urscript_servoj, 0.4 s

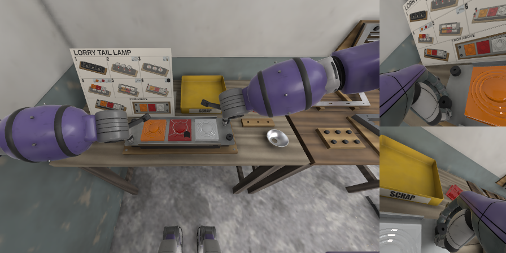R joints 112 34 -128 113 -135 74 -55, 469 -156 57, -1 -1 -100, 87 -49 0, 18, tips 15 30 124, 24 63 124, 6 64 124, -10 42 56. L joints 78 59 -93 130 30 -97 118, 385 238 56, 0 -2 -100, -73 -68 1, 18, tips 15 -29 124, 24 -64 125, 6 -61 124, -10 -43 55. Torso joints 507. Base. Head 0 54. Camera 112 0 512, 58 0 -81, 0 -100 0
servoj([1.9527, 0.5851, -2.2362, 1.9759, -2.3481, 1.2991, -0.9564]) # right
rq_move(206) # right
set_thumb([0.015, 0.030, 0.124]) # right
set_index([0.024, 0.063, 0.124]) # right
set_middle([0.006, 0.064, 0.124]) # right
set_ring([-0.010, 0.042, 0.056]) # right
servoj([1.3667, 1.0280, -1.6179, 2.2741, 0.5283, -1.6873, 2.0655]) # left
rq_move(207) # left
set_thumb([0.015, -0.029, 0.124]) # left
set_index([0.024, -0.064, 0.125]) # left
set_middle([0.006, -0.061, 0.124]) # left
set_ring([-0.010, -0.043, 0.055]) # left
set_torso([0.507])
set_base([0.000, 0.000, 0.0000])
set_head([-0.0010, 0.9486])

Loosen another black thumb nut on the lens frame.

servoj([1.9345, 0.8695, -2.2148, 1.9989, -2.5121, 0.7086, -1.8137]) # right
rq_move(245) # right
set_thumb([0.015, 0.049, 0.118]) # right
set_index([0.022, 0.055, 0.122]) # right
set_middle([0.006, 0.055, 0.121]) # right
set_ring([-0.010, 0.043, 0.056]) # right
servoj([1.4552, 0.7819, -1.6148, 1.9849, 0.9967, -2.0162, 2.8045]) # left
rq_move(246) # left
set_thumb([0.019, -0.051, 0.117]) # left
set_index([0.022, -0.050, 0.121]) # left
set_middle([0.006, -0.054, 0.121]) # left
set_head([-0.0005, 0.9457])
